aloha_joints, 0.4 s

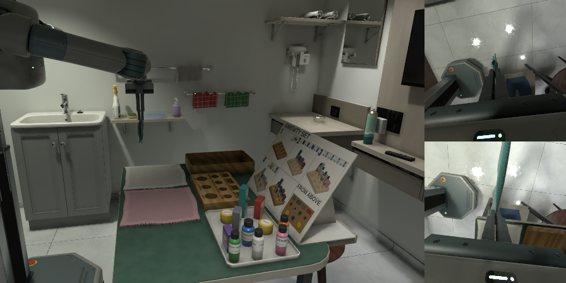R joints 76 -5 -90 87 76 -90 2, 506 174 210, 0 0 -100, 100 0 0, 4. L joints 70 65 -82 117 -103 84 -38, 505 374 209, 0 -1 -100, 100 0 0, 4. Torso joints 885. Base. Camera 521 -1330 525, 21 94 -28, 98 -22 2
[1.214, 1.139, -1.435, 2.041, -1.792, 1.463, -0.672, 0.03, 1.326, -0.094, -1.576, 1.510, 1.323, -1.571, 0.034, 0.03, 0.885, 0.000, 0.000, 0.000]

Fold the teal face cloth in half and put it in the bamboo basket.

[1.213, 1.141, -1.435, 2.038, -1.792, 1.461, -0.674, 0.02, 1.326, -0.098, -1.578, 1.504, 1.324, -1.573, 0.029, 0.00, 0.886, 0.000, 0.011, -0.027]
